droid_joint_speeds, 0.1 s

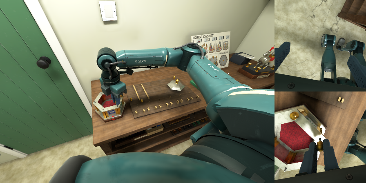R joints 87 35 -86 108 -91 94 143, 423 -109 123, 0 -1 -100, -94 -34 0, 13. L joints -7 130 21 133 127 -71 47, 304 263 233, 1 0 -100, 0 -100 0, 110. Torso joints 369. Base. Head -29 43. Camera 101 -41 482, 63 -36 -69, -49 -87 0

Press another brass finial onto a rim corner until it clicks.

[-0.03, 0.00, -0.03, 0.03, -0.07, -0.03, 0.07, 1.00, 0.00, 0.00, 0.00, 0.00, 0.00, 0.00, 0.00, 0.00, 0.000, 0.000, 0.000, 0.00, 0.00, 0.00]
